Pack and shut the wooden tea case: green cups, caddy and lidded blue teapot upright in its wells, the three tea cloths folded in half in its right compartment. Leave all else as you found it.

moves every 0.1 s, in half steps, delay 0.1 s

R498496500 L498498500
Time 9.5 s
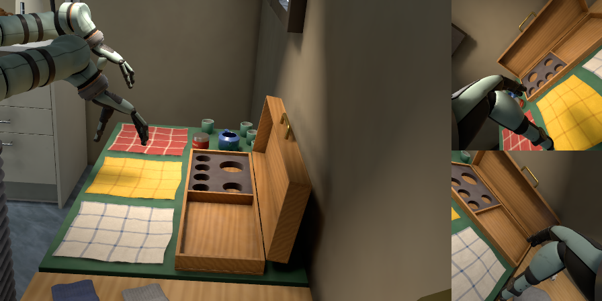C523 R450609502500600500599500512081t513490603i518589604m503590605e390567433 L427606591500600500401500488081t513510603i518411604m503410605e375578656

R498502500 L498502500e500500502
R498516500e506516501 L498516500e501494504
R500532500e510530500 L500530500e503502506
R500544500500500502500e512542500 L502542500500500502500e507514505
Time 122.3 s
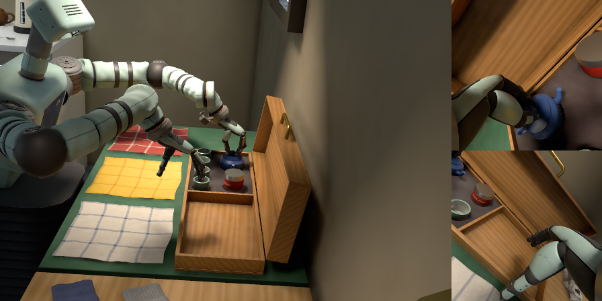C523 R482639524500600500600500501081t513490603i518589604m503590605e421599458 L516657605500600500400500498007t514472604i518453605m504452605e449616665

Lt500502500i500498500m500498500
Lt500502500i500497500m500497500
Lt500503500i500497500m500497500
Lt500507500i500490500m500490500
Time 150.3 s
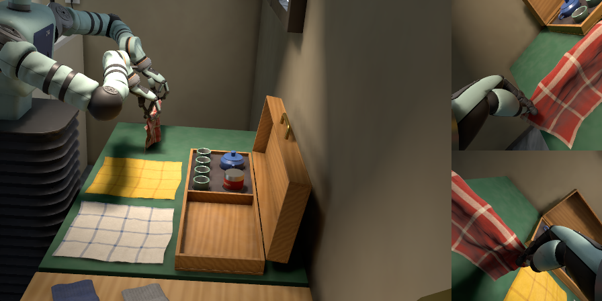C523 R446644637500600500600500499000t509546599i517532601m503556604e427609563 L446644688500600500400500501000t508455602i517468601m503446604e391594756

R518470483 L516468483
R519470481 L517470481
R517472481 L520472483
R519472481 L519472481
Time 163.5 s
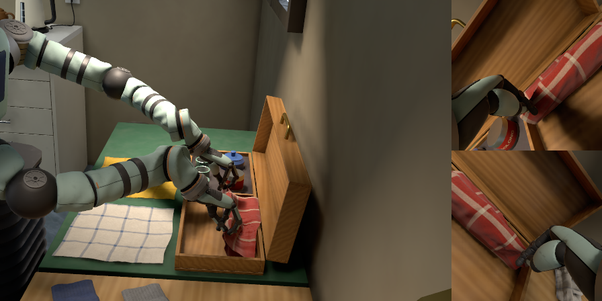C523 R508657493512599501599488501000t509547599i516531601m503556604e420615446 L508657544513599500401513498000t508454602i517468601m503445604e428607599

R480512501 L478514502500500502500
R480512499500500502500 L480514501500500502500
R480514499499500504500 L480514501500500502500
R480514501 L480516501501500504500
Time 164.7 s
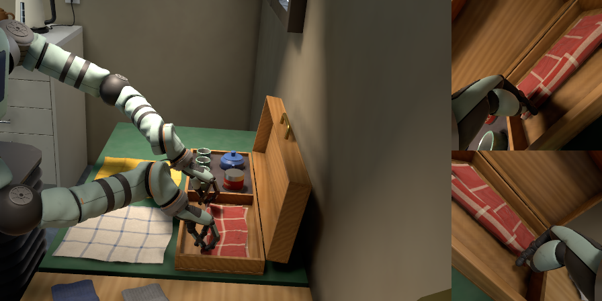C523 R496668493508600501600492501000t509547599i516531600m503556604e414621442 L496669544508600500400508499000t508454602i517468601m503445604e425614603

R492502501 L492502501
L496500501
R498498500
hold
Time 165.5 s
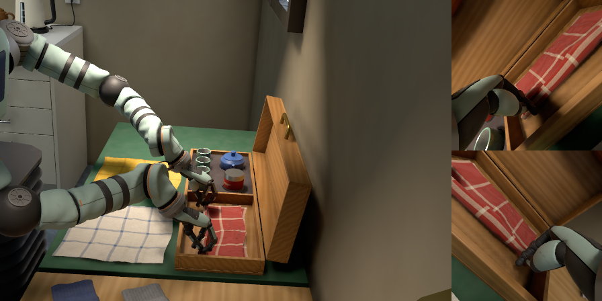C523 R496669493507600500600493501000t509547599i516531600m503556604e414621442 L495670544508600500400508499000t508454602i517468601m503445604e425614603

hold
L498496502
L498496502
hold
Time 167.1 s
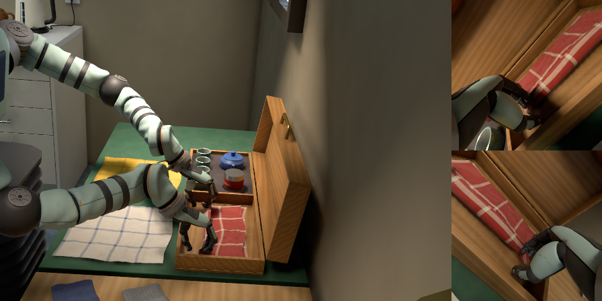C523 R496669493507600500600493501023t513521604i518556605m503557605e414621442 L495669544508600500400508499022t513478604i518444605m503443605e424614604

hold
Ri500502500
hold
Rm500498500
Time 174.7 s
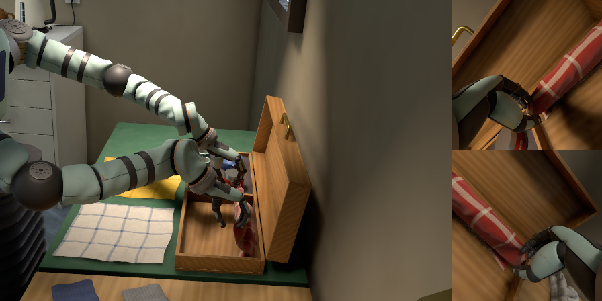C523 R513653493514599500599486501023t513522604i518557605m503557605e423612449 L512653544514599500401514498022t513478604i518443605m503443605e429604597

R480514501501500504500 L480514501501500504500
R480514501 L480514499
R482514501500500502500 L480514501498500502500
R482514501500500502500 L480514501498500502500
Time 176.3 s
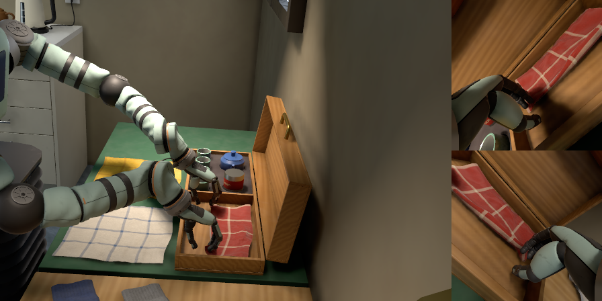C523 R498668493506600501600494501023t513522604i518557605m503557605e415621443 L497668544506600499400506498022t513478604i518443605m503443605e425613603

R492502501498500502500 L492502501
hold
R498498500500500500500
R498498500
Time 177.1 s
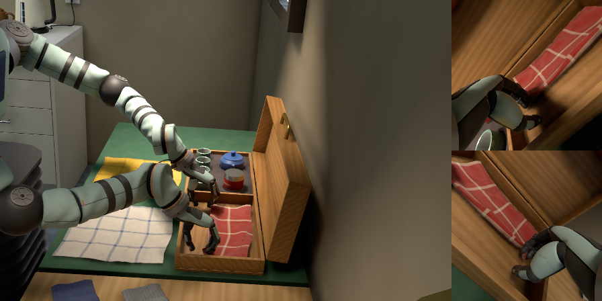C523 R497669493505600500600495501028t513519604i518560605m503560605e415621443 L496669544506600499400506498027t512480604i518441605m503440605e425614603

Li500493500m500493500
hold
hold
hold
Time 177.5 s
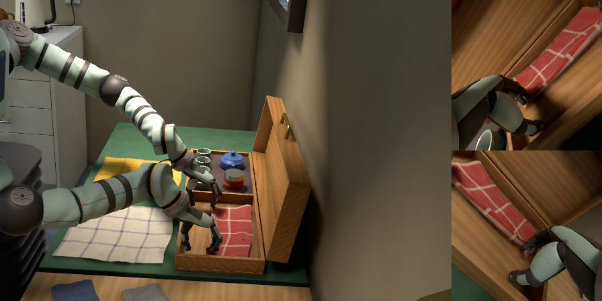C523 R497669493505600500600495501042t513512604i518566605m503566605e415621443 L496669544506600499400506498041t512488604i518434605m503434605e425614603

hold
hold
hold
hold
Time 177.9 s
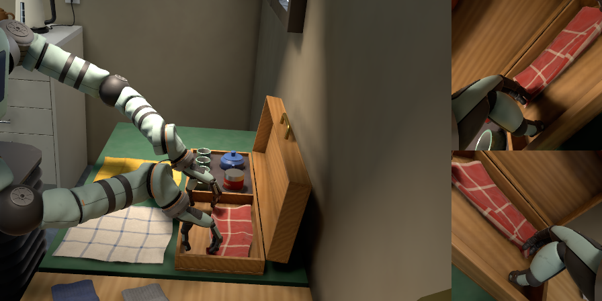C523 R497669493505600500600495501042t513512604i518566605m503566605e415621443 L496669544506600499400506498042t512488604i518434605m503433605e425614603

hold
hold
hold
hold
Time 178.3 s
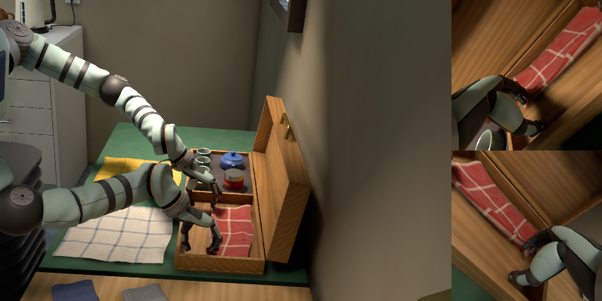C523 R497669493505600500600495501042t513512604i518566605m503566605e415621443 L496669544506600499400506498042t512488604i518434605m503433605e425614603

hold
hold
hold
hold
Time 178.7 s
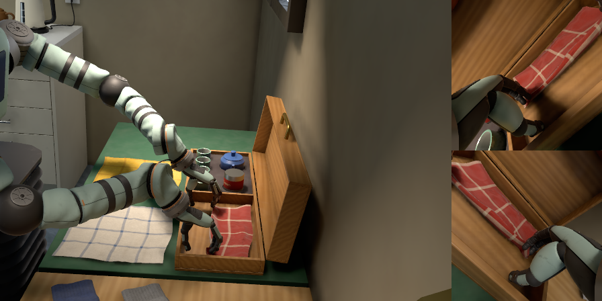C523 R497669493505600500600495501042t513512604i518566605m503566605e415621443 L496669544506600499400506498042t512488604i518434605m503433605e425614603

hold
R498492500 L496492501
R496486501 L494486501
R494480501 L494480501
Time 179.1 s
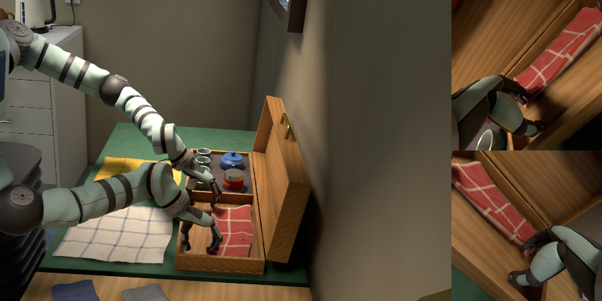C523 R497668493505600500600495501042t513512604i518566605m503567605e415621443 L496668544506600499400506499042t512488604i518434605m503433605e425613603

R492476501 L492476501
R492474501 L492474501
R492474501 L492476501
R492478499 L492480499
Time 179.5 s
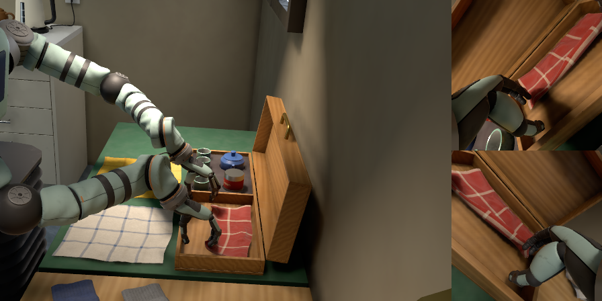C523 R496663493505600500600495501042t513512604i518566605m503567605e415620441 L495663544506600499400506498042t512488604i518434605m503433605e425612605

R494484501 L494484501
hold
hold
hold
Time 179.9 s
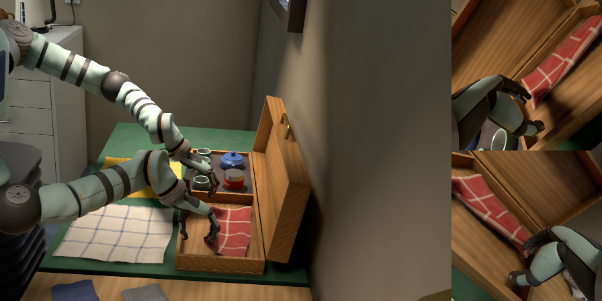C523 R495662493505600500600495501042t513512604i518566605m503567605e415619441 L494662544506600499400506498042t512488604i518434605m503433605e425612606

R494496501t500495500i500506500m500505500
R492496501t500489500i500511500m500511500
R492498501t500487500i500514500m500513500
R490498500
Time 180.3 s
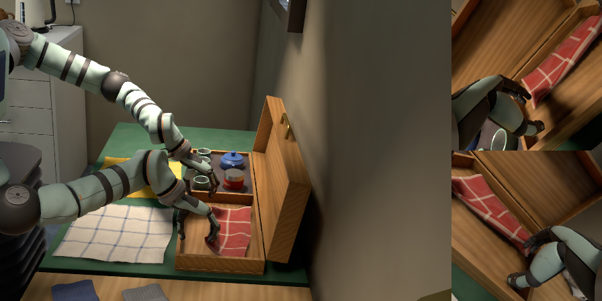C523 R495662493505600500600495501060t513504605i518576605m503576605e415619440 L494662544506600499400506498042t512488604i518434605m503433605e425612605

R490498500
R492498501e502496498
R492498501
R492498501
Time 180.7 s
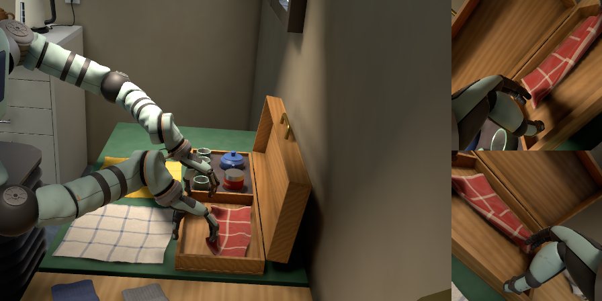C523 R493662493505600500600495501070t513498604i518581605m503580605e414619439 L494662544506600499400506498042t512488604i518434605m503433605e425612606

R492498499
R492498499
R490498502
R490498502
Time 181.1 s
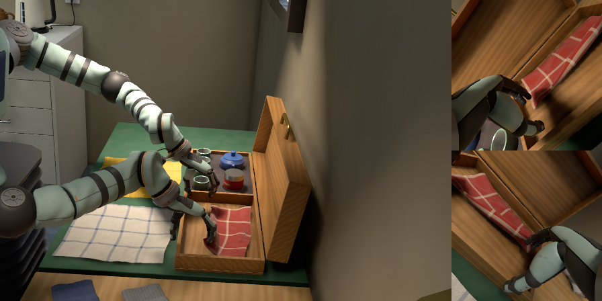C523 R491662492505600500600495501070t513498604i518581605m503580605e413620438 L494662544506600499400506498042t512488604i518434605m503433605e425612606

hold
hold
hold
hold
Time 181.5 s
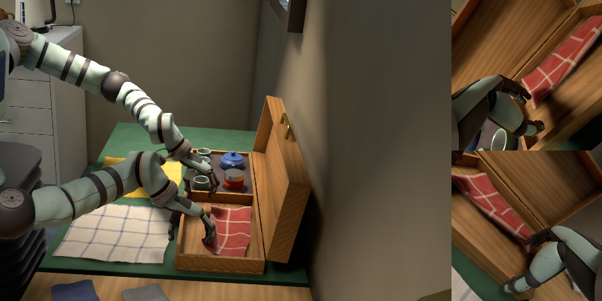C523 R491663492505600500600495501070t513498604i518581605m503580605e413620438 L494662544506600499400506498042t512488604i518434605m503433605e425612606

hold
Ri500506499m500487500
Ri500508499m500485500
hold
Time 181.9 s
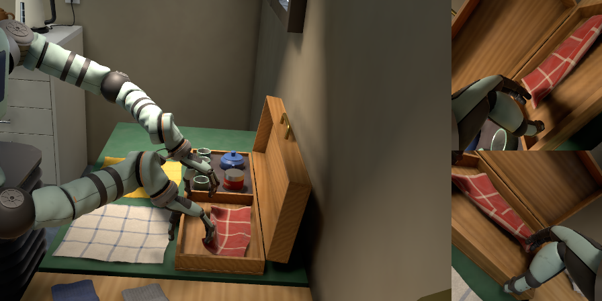C523 R491663492505600500600495501068t513498604i518585605m503571605e413620438 L494662544506600499400506498042t512488604i518434605m503433605e425612606

Ri500507498
Ri500507497
hold
hold
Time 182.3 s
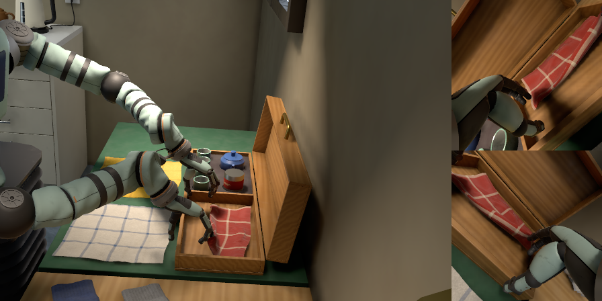C523 R491663492505600500600495501069t513498604i518594602m503566605e413620438 L494662544506600499400506498042t512488604i518434605m503433605e425612606

Ri500501500
hold
hold
R494496501
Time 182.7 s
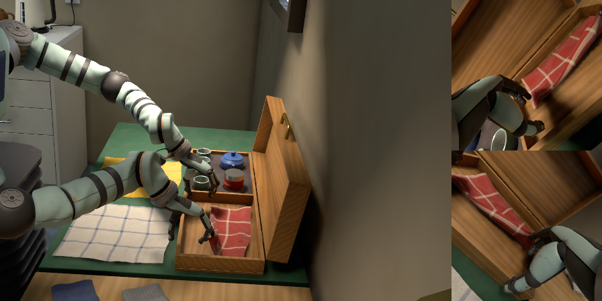C523 R491663492505600500600495501070t513498604i518595602m503565605e413620438 L494662544506600499400506498042t512488604i518434605m503433605e425612606

R488496502
R482496501i500501500
R476496500
R476496500
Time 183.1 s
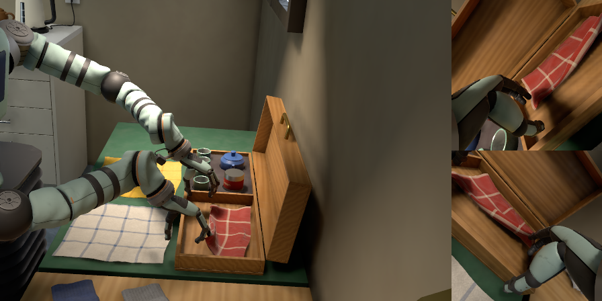C523 R488662492505600500600495501070t513498604i518595602m503565605e411621436 L494662544506600499400506498042t512488604i518434605m503433605e425612606

R478496502
R480498501
R484498501
hold
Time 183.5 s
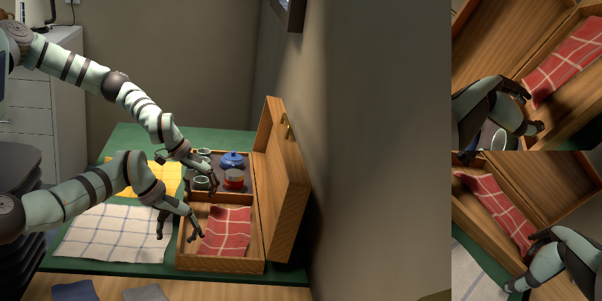C523 R484663492505600500600495501069t513498604i518594602m503565605e409622435 L494662544506600499400506498042t512488604i518434605m503433605e425612606

hold
hold
R496492503t500506500i500490503m500503500 L494490501t500502501i500498500m500498500
R494486501t500512500i500484503 L490482502
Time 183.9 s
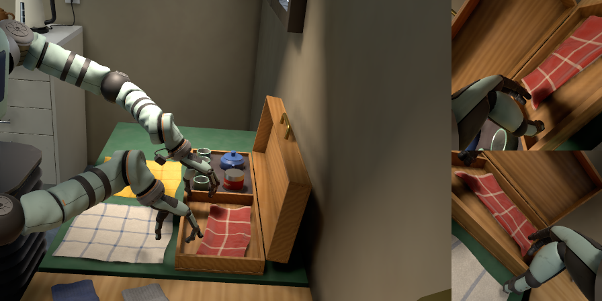C523 R483662492505600500600495501068t513499604i518592603m503566605e409621434 L494661544506600499400506499043t512488604i518434605m503433605e425611606

R492476501 L486472502i500498500
R490468502t500505500i500490500 L480464499
R484462501t500503500i500491499 L467460499
R477462498t500503500i500499500m500499500 L455464499500500502500
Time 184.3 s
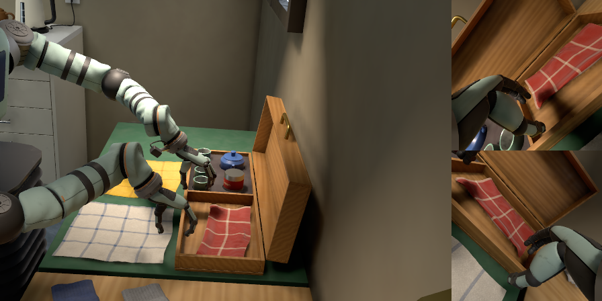C523 R481656492505600500600495501051t513508605i518575605m503568605e409619433 L490654544506600499400506499046t512490605i518432605m503432605e425610609

R467470497500500502500t501515498i499494500m500495499 L447476496
R459480498499502504500t500501500i500497500m500501500 L445486497501500504500e498498514
R457486497499502504500t500505500i500494500m500499500 L442492495501502506500
R457490497t499493501i500497500m500503501e489492482 L441494495
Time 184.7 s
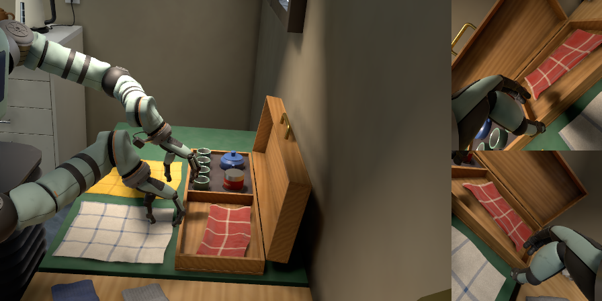C523 R473652491504600500600496500041t513515604i518570605m503567605e407618429 L478651543504600500400504499046t512490605i518432605m503432605e424610613

R455492497501500504500 L441496495501500504500
R457494495 L442496495501500504500
R461494498499500504500 L447496496501502504500
R465494497 L455496497501502504500
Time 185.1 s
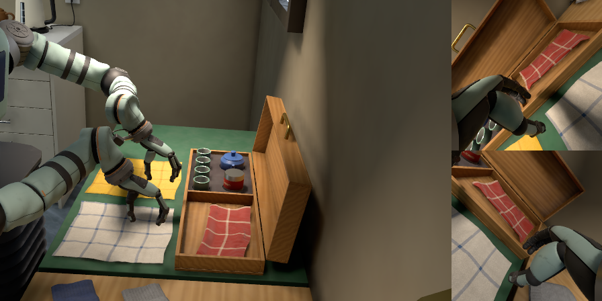C523 R464651491501600500600499500046t512510605i518569605m503568605e404617425 L465651541501600500400501500046t512490605i518432605m503432605e423612615

R475496498 L467496499
R486496500500500502500 L480496499
R492496501 L490498500
hold
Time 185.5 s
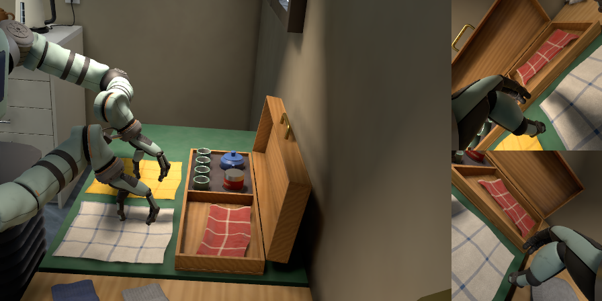C523 R460651490500600500600500500046t512510605i518569605m503568606e403617424 L460651541500600500400500500046t512490605i518432605m503432605e423612615

hold
hold
R504498501t500505500i500495500m500495500 L504496501t500495500i500505500m500505500
R512498502500502500500 L514498502
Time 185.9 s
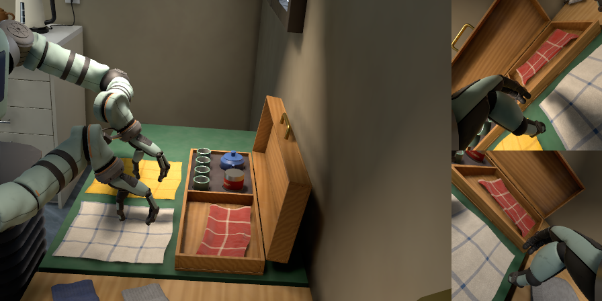C523 R461651490500600500600500500045t512511605i518568605m503568606e403617424 L461651541500600500400500500045t512489605i518432605m503432605e423612615

R525500502i500495500m500495500 L527500502500502500500i500505500m500505500
R535502503500502498500t500504499m500498499 L539502502500504498500t500496499m500501500
R543502503500504498500t501512498i500492499m500496499 L549502502t501488498i500507499m500504499
R549502504499504496500t500502500i500498500m500499500 L553502504500502498500t500497500i500502500m500501500
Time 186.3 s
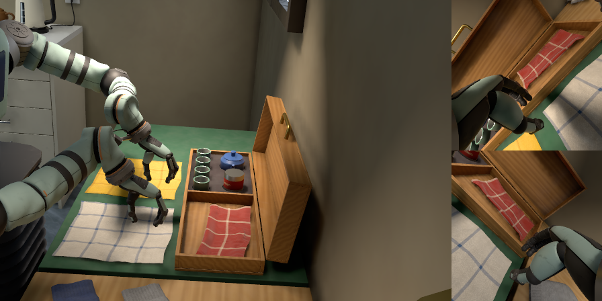C523 R469652490500600500600500498033t513517604i517562605m503563605e406617427 L470651541500600500400500502033t513483604i518438605m503437605e423612613

R553502504499504496500t500499500i500501500 L556504505499504496500t500501500i500499500
R553502502499504496500i500503500 L558502505499504496500
R551502504t500497500 L559502503499504496500i500498500
R551504504499504496500 L557502503499504496500
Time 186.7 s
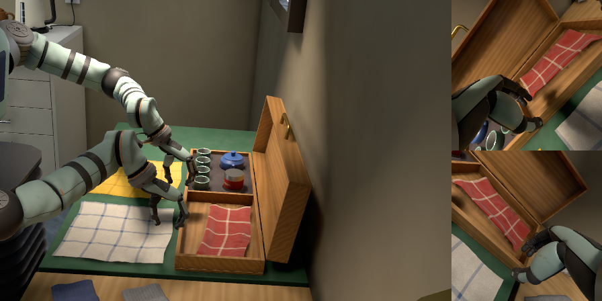C523 R481653491502600500600498495033t513517604i518562605m503562605e411617433 L483653542502600500400502505033t513483604i518437605m503438605e425610610

R551504504 L557502503499504496500e511486478
R551506504499504496500 L557504503
R547514503501504496500 L553512504499504496500
R541524502501504496500 L549520504499504496500
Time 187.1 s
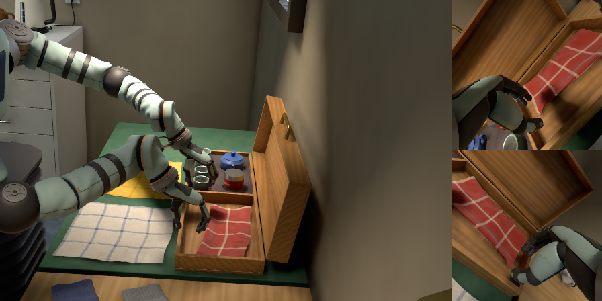C523 R493656492504600500600496492033t513516604i518562605m503562605e416617440 L496655543504600500400504508033t513484604i518437605m503438605e427608605

R529536501 L535534503
R514544502 L520546501
R504544501 L506548501
R498538502 L498542500
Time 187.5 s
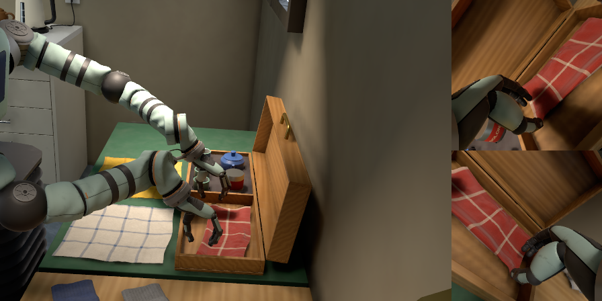C523 R498666492505600500599495491033t513516604i518562605m503562605e416620444 L502665543504600500400504509033t513484604i518437605m503438605e426611600

R496526501 L496528501
R496514501 L496516501
R498504500
L498500502
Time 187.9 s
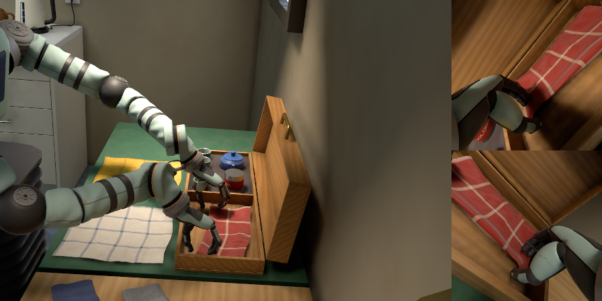C523 R498670492505600500599495491033t513516604i518562605m503562605e415622445 L502670543505600500400505509033t513484604i518437605m503438605e426613598

hold
hold
hold
R496498501
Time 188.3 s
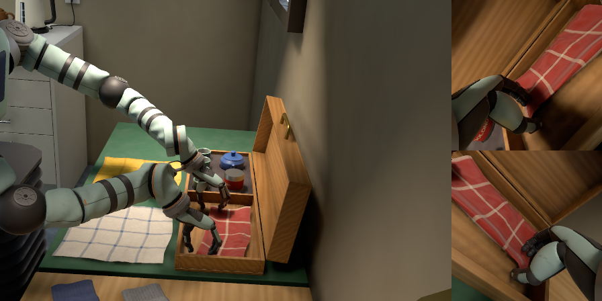C523 R498670492505600500599495491033t513516604i518562605m503562605e415622445 L502670543505600500400505509033t513484604i518437605m503438605e426613598

R498500500 L496498501
R498500502
R498500502 L498498500
R498500500 L498498502
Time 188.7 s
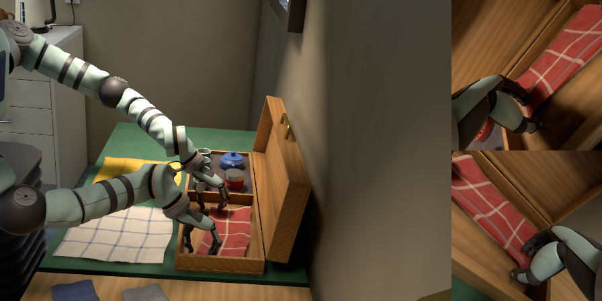C523 R498671492505600500599495491033t513516604i518562605m503562605e415622445 L502671543505600500400505508033t513484604i518437605m503438605e426614598

R498500500
R498502500 L498498500
R498502500
R498502500 L496498501
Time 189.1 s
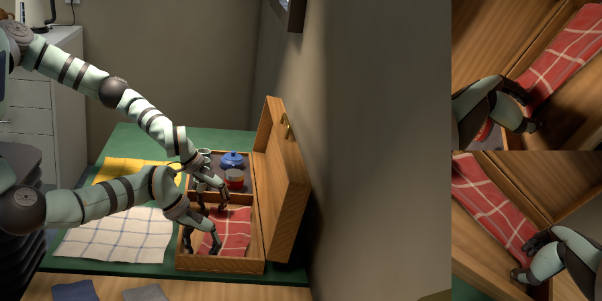C523 R498672492505600500599495491033t513516604i518562605m503562605e415623446 L502671543505600500400505508033t513484604i518437605m503438605e426614598

hold
Rm500501500
R498502500
hold
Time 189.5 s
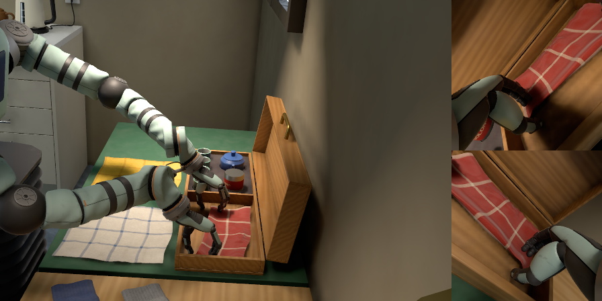C523 R498672492505600500599495491033t513516604i518562605m503562605e415623446 L502671543505600500400505508033t513484604i518437605m503438605e425614598

hold
R498502500500500502500t500499501m501501500 L500498500
R498502500499500504500 L500500500500500502500
R498500500499500504500 L498502500501500506500
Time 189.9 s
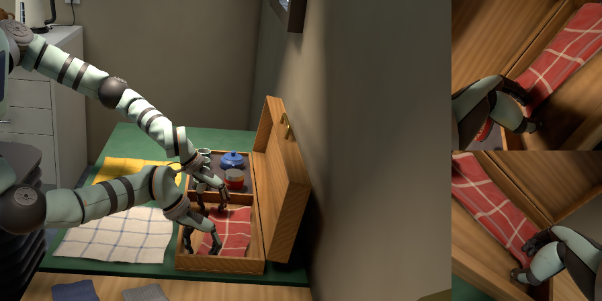C523 R498672492503600500600497491033t513517605i518562605m504563605e416622446 L502671543504600500400504509033t513484604i518437605m503438605e426614597

R498502500501500506500 L498500500501500506500
R498502500501500506500t500498500 L498498500501500506500
R498500500499500506500m500501501 L498500502499500506500
hold
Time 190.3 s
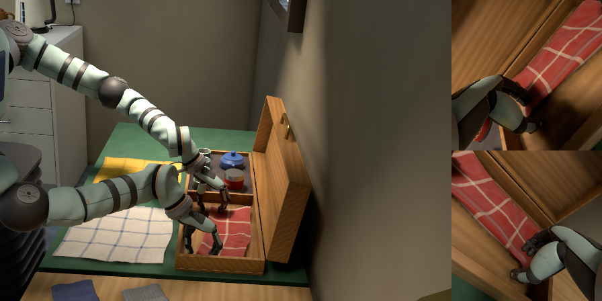C523 R498672492499600499600501491035t513515605i518563605m504563605e417622447 L502672543499600500400499509034t513484604i518437605m503438605e426613596

R498502500500500502500t500500499 L498502500500500502500m500499500
Rt500501500
Ri500500501m499501502
hold
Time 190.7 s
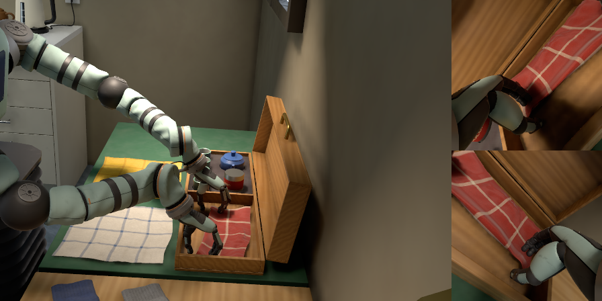C523 R498672492499600500600501491034t513516605i518563605m504563605e417622447 L502672543499600500400499509034t513484604i518437605m503438605e426613595

Lm501499501
R498504500
hold
Lm500499501
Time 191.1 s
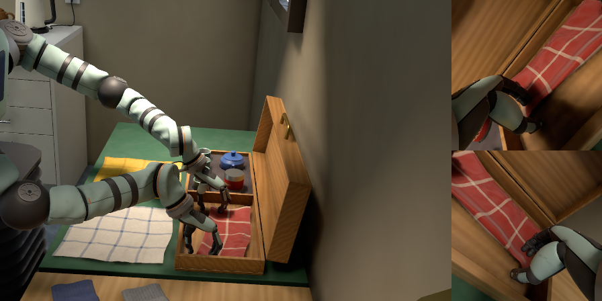C523 R498671492499600499600501491034t513516605i518562606m503562606e417621447 L502672543499600500400499509034t513484604i518437605m504438605e426613595

hold
Ri501501499m500501500
Rt500506500i500493500m500494500 Lt500495500i500504500m500504500
Ri500493500 L498500502
